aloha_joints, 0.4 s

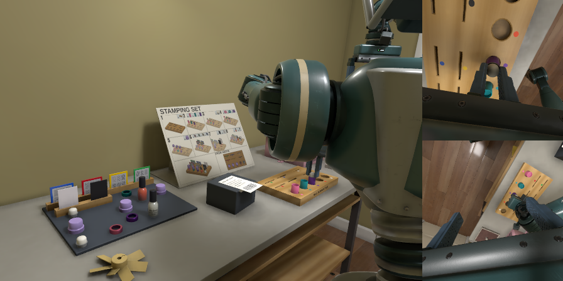R joints 132 23 -101 89 -52 97 -115, 411 -69 379, 0 0 -100, 0 100 0, 110. L joints 93 10 -108 70 -82 74 19, 529 25 68, 1 0 -100, -63 -77 -1, 19. Torso joints 371. Base. Camera -482 317 414, 97 8 -24, 9 -99 5
[1.618, 0.170, -1.889, 1.220, -1.424, 1.289, 0.336, 0.18, 2.304, 0.396, -1.768, 1.558, -0.902, 1.686, -2.009, 1.00, 0.371, 0.000, 0.000, 0.000]

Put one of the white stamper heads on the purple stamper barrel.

[1.618, 0.170, -1.889, 1.220, -1.424, 1.290, 0.335, 0.28, 2.304, 0.396, -1.768, 1.558, -0.902, 1.686, -2.009, 1.00, 0.371, 0.000, 0.000, 0.000]
